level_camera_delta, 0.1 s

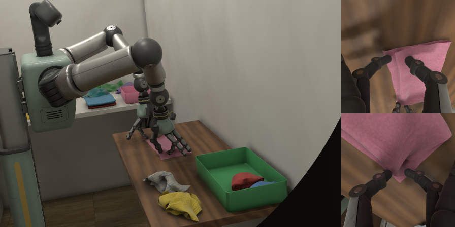R -85 657 1767, 0 99 11, 88 5 -47, 22, tips 0 -21 145, 23 98 133, 0 19 146, -23 102 129. L -149 657 1981, 7 99 -8, 99 -6 14, 24, tips 0 22 145, 23 -101 131, 0 -20 147, -23 -102 129. Base. Camera 686, -3 27 96, 100 9 0

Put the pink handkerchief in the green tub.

R500500500500500500503t500498500i500502498m500501500r500500500 L500500500500500500502t500501500i500499499m500499500r500500501 B500500500
